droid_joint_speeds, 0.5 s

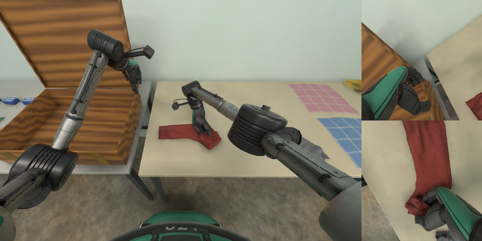R joints 70 -5 -74 23 57 -106 -11, 464 -126 823, -72 -60 -35, 27 22 -94, 21, tips 15 29 124, 21 65 125, 4 64 125, -12 63 121, -28 65 110. L joints 47 22 -23 99 20 -96 28, 584 182 1005, 0 1 -100, -100 -6 0, 51, tips 15 -14 124, 21 -79 125, 4 -80 125, -12 -80 121, -27 -82 109. Torso joints 285. Base. Head 0 45. Camera 117 0 1336, 65 0 -76, 0 -100 0

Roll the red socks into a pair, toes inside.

[0.01, 0.13, -0.06, 0.23, 0.13, 0.05, 0.09, 0.73, 0.001, 0.000, -0.001, 0.000, -0.001, 0.000, 0.000, 0.007, -0.001, 0.000, 0.004, 0.000, 0.000, 0.003, 0.000, 0.00, 0.00, 0.00, 0.00, 0.00, 0.00, 0.00, 0.47, 0.000, 0.000, 0.000, 0.000, 0.000, 0.000, 0.000, 0.000, 0.000, 0.000, 0.000, 0.000, 0.000, 0.000, 0.000, 0.000, 0.000, 0.000, 0.000, 0.00, 0.00]
